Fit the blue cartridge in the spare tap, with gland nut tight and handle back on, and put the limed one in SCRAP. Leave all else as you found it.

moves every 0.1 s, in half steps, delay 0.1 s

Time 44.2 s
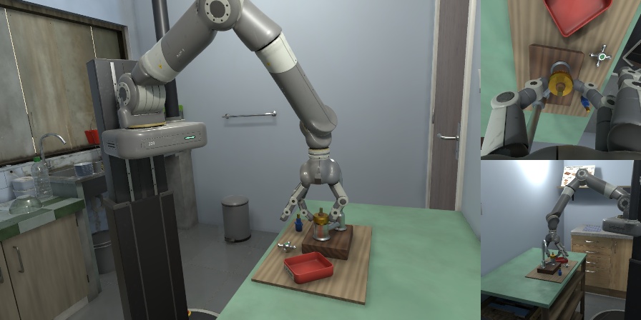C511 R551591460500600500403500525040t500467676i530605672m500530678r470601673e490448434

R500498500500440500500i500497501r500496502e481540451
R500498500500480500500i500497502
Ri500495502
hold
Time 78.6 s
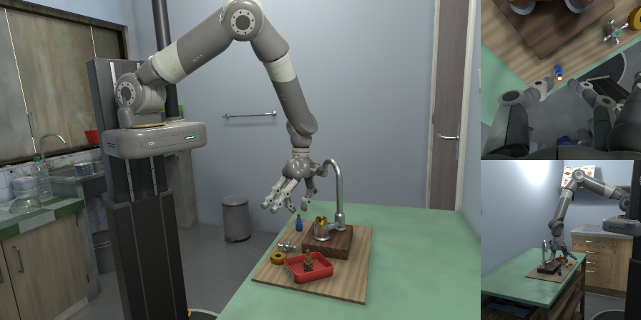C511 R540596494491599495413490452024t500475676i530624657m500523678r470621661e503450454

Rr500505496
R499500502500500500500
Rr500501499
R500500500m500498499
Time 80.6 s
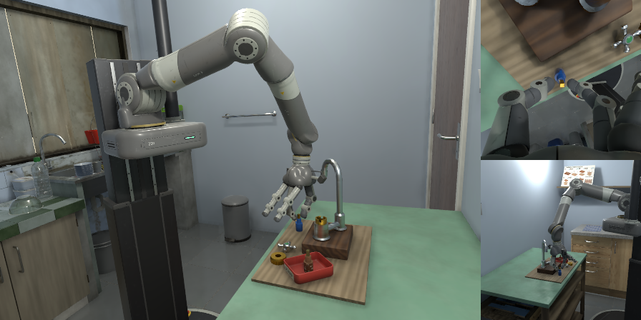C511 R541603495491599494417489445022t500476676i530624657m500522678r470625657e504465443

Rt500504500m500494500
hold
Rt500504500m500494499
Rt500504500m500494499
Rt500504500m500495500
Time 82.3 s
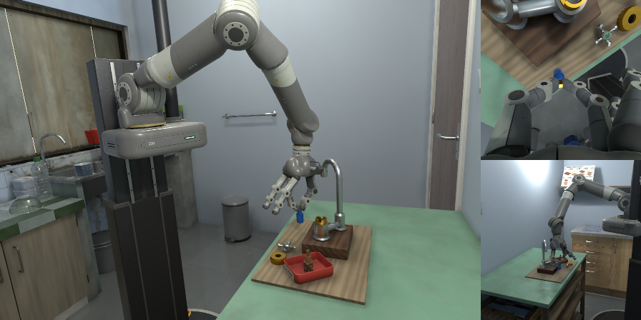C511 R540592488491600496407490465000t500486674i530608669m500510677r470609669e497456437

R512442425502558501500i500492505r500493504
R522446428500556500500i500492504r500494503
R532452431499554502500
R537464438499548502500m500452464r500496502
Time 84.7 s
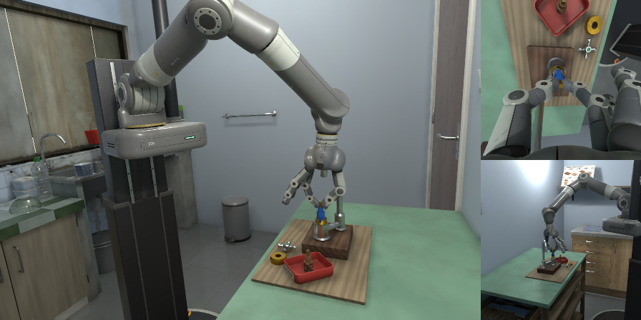C511 R551580460490599505410489543000t500486674i530596676m500510677r470597676e485453425

R500506500
R500512500
R500516500
R501520498
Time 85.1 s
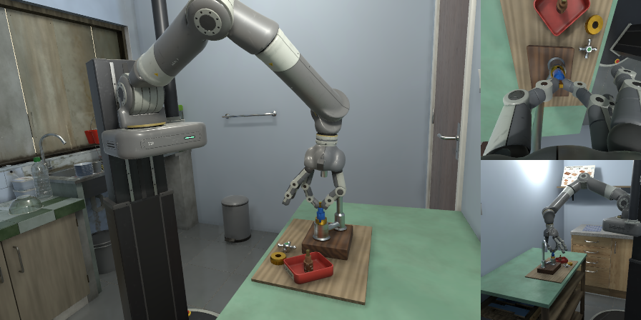C511 R551581460490599505410489543000t500486674i530596676m500510677r470597676e486453425

R501522498
R498524499
R498528499
R501530498
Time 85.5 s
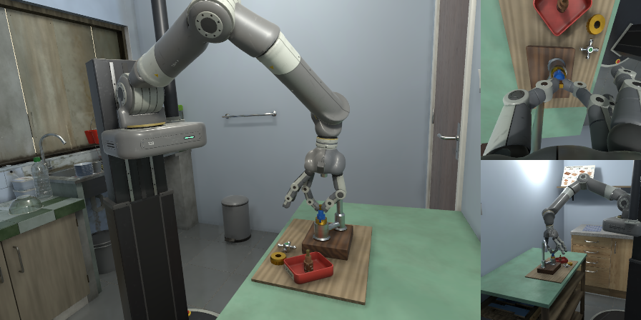C511 R551583460490599505410489543000t500487673i530596676m500510677r470597676e487454425

R501530498
R498530499
R500530497
R500534497
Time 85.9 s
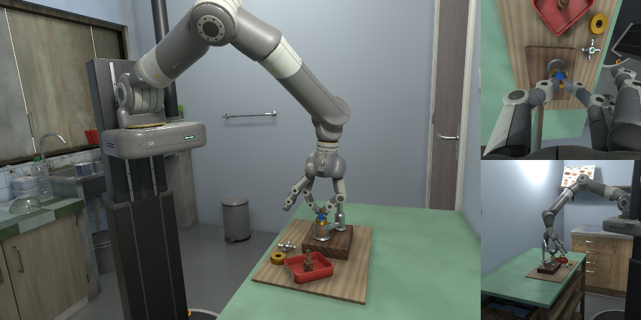C511 R551586460489599505410488543000t500487673i530596676m500509676r470597676e488456425

R500536497
R500534497
R500524497
R500516497
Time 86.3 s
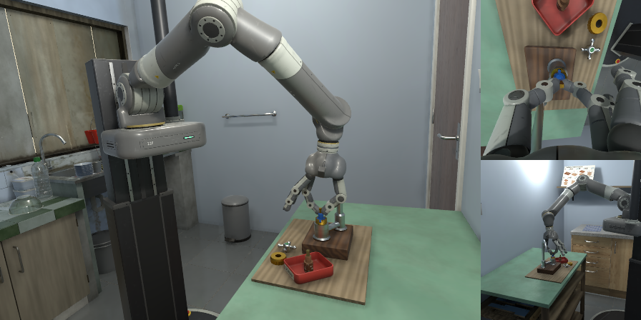C511 R551586460489599505410488543000t500488673i530596676m500510676r470597676e488457425

R500506497
R500500497
R500500497
hold
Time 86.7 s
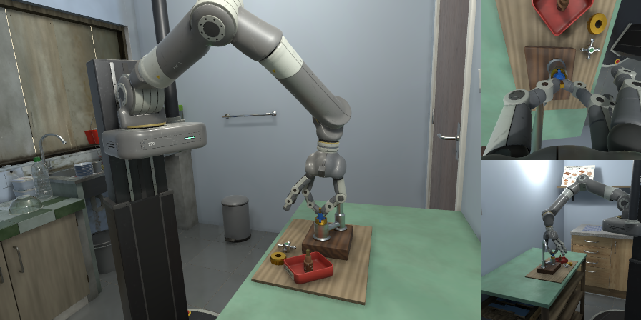C511 R551586460489599505410488543000t500488673i530596676m500510676r470597676e488456425

R501500498
hold
Rt500522488i500499500m500462476r500499500
Rt500508497m500486494
R501498498t500499500i500501500m500501500r500501500
Rt500498500i500501500m500500499r500501500
R501496498t500497500m500501499
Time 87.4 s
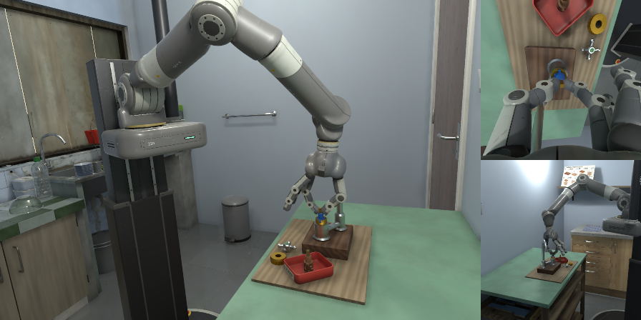C511 R551585460489599505410488543003t500487673i530595676m500513678r470596676e488456425

R498482499500498500500t500496500m500501499
R494470495500496500500t500486501i500514492m500513499r500513492
R476482478500490497500t500477502i500517490m500525500r500520487e472484480
R458504463501482496500t500478502i500516490r500520487
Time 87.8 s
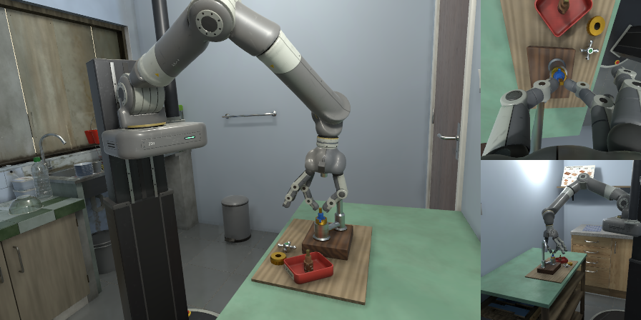C511 R551582459490599504410489541013t500481674i530599674m500518677r470600674e486453425

R441526455499476494500i500514490m500513501r500514490
R434538457499474494500i500511492r500509493
R428546468499474494500i500509493r500506495
R428552475499472494500i500505496
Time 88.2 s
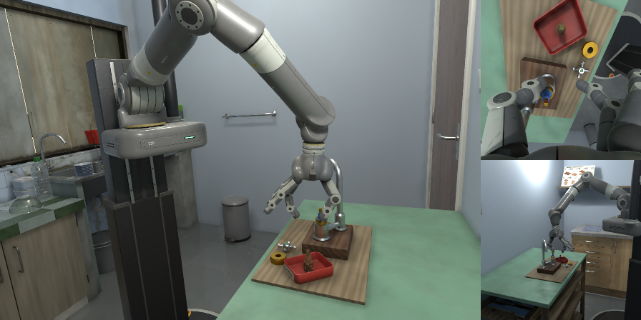C511 R539586450493600502404493525055t500461676i530619661m500539678r470621660e477451418

R429554483499472494500
R434552490499476494500t500499500e481508482
R443548498499478494500i500501499e490514487
R452544499498480496500e499516492
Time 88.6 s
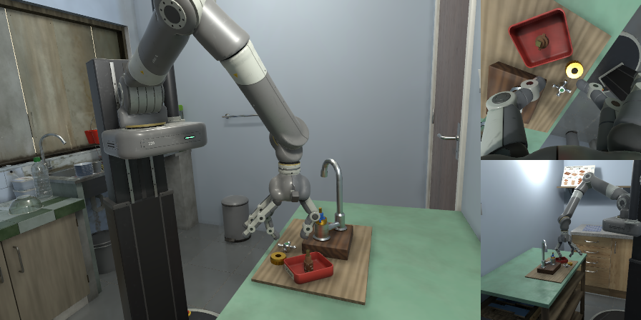C511 R523598446498600501400498505056t500460676i530624658m500539678r470624657e472452413

R468538502498486496500
R482530503500490497500
R492516501
hold
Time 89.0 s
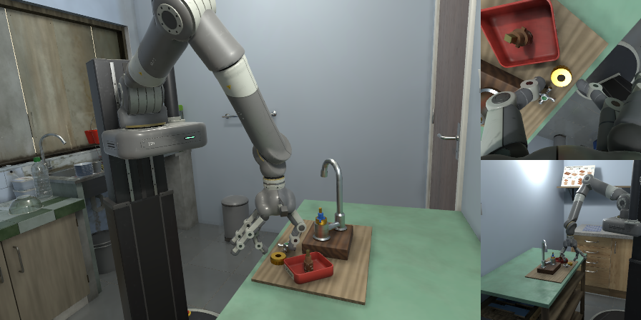C511 R515607447501600500400501492057t500459676i530625657m500539678r470624657e472455412

hold
Rt500501500m500499500
R501504498499500502500t500500501
R503510500
R502512501499500502500
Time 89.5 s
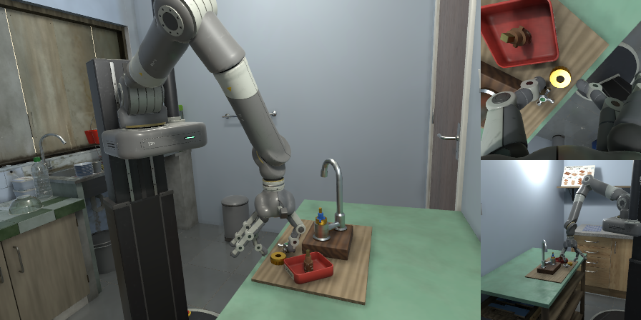C511 R515607446500600500400500492056t500460676i530625657m500539678r470624657e473456412

R500510500
R500510500t500500499
R500510500
R500510500
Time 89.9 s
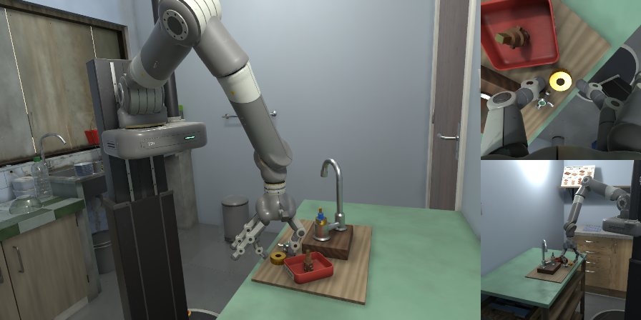C511 R515610446499600499400499492056t500459676i530625657m500539678r470624657e475458412

R500510500
R500510500
R500508500
R500506500
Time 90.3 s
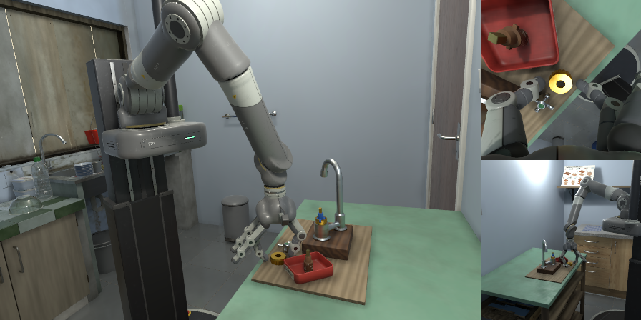C511 R516612447500600500400499492056t500459675i530625657m500539678r470624657e476460412

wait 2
Rt500504500m500495500
hold
R500504500t500504500
Rt500504500m500495500
Rt500504500
Rt500504500
Rt500504500m500495500
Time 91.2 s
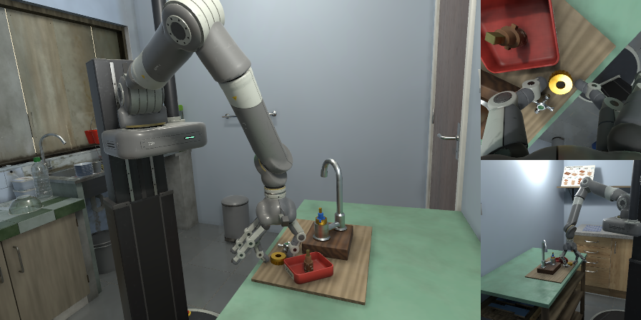C511 R516613447499600499400499492050t500463676i530625657m500537678r470624657e476460412

Rt500505500
hold
Rt500505500m500499500
Rt500505500
Rt500505500
Rt500505500m500499500
R497504500t500506500m500499500
hold
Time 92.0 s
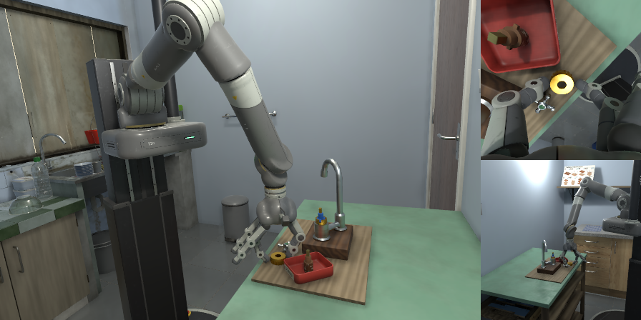C511 R516613447500600500400500492047t500467676i530625657m500538678r470624657e476460412

Rt500506500
Rt500507500
Rt500507499
Rt500508499
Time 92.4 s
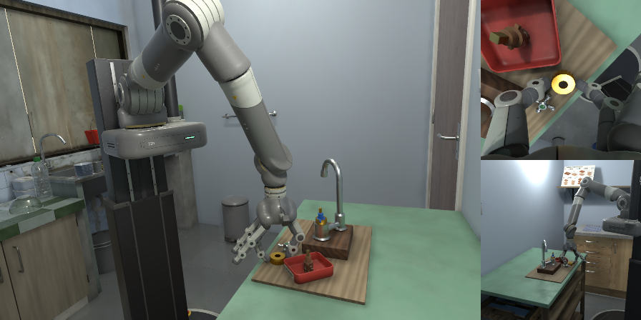C511 R516613447501600500400501492044t500470677i530625657m500537678r470624657e476460412

Rt500504499m500497500
Rt500506498i500497502m500493499r500498502
Rt500508497i500493506m500488497r500494505
Rt500510497i500492506m500487497r500493506
Ri500492506m500487497r500492506
Ri500492506r500492506
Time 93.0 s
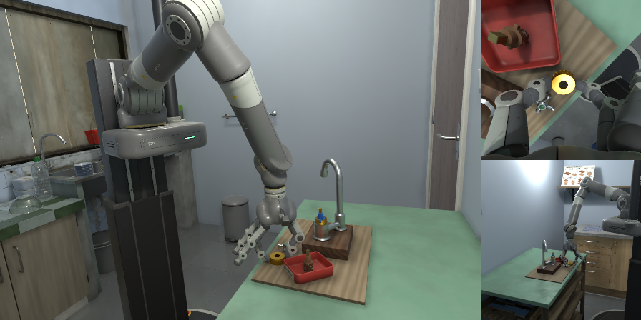C511 R516613447500600500400500492041t500472676i530619662m500536678r470619662e476460412

Ri500492505r500492506
Ri500492505r500492505
R496498499i500492505r500492505
R497484500i500492505r500493504
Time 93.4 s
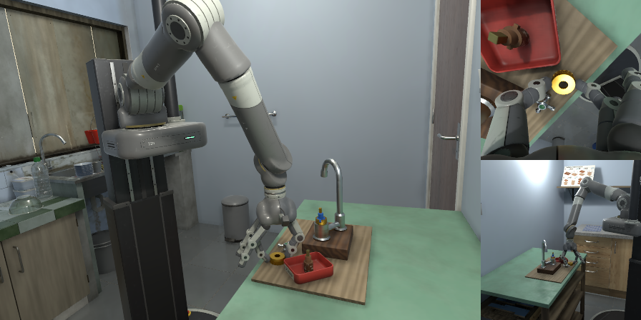C511 R516613447501600500400500492040t500472676i530609668m500536678r470610669e476460412

R508466499i500492504r500492504
R522452498i500492504
R538444500500498500500i500493504r500494503
R551438500r500494503e491472508
